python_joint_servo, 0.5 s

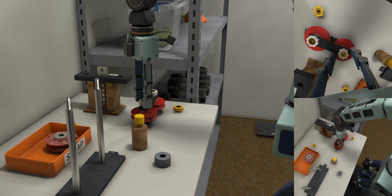R joints -27 25 -22 109 12 48 127, 479 77 83, 0 0 -100, -79 61 0, 50. Torso joints 336. Base. Camera 22 854 405, 47 -82 -34, -87 -49 -1
arm.servo_j([-0.480, 0.436, -0.378, 1.909, 0.214, 0.833, 2.220])
arm.gripper.move(0.050)
torso.move(0.336)
base.move(0.000, 0.000, 0.000)

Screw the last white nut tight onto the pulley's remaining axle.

arm.servo_j([-0.497, 0.382, -0.395, 1.883, 0.185, 0.910, 2.246])
arm.gripper.move(0.070)
